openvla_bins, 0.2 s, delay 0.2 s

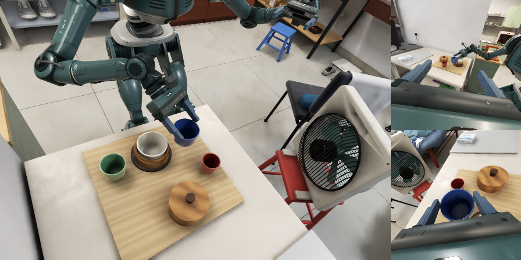R -24 -9 656, 58 77 27, -51 60 -62, 79. L 341 -394 809, -63 57 -52, -77 -52 36, 110. Base. Camera 639, 19 -62 -77

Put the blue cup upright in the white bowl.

100 133 122 127 132 134 169 128 128 128 128 128 128 255 128 128 128
